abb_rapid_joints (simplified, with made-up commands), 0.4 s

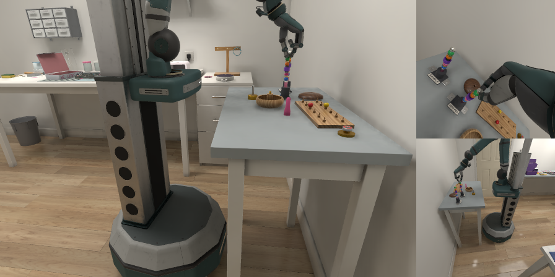R joints -16 -1 126 18 0, 496 141 968, 0 0 -100, 96 28 0, 0, tips 12 37 124, 18 57 125, 6 44 75. Torso joints 526. Base. Camera 478 -845 1033, -27 88 -39, 96 28 -3
MoveAbsJ [-16.0,-0.8,125.8,18.0,-0.2], v10, fine, tool0;
g_MoveTo 0.0;
Set_thumb [11.8,37.4,124.2];
Set_index [18.0,56.5,125.4];
Set_middle [6.0,44.3,75.3];
Set_torso [525.6];
Set_base [0.0,0.0,0.0];

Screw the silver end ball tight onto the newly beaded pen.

MoveAbsJ [-16.0,-0.9,125.8,18.1,-0.1], v10, fine, tool0;
g_MoveTo 7.1;
Set_thumb [16.4,30.0,125.2];
Set_index [15.1,64.1,126.6];
Set_middle [6.0,44.5,74.5];
Set_base [0.1,0.0,0.0];
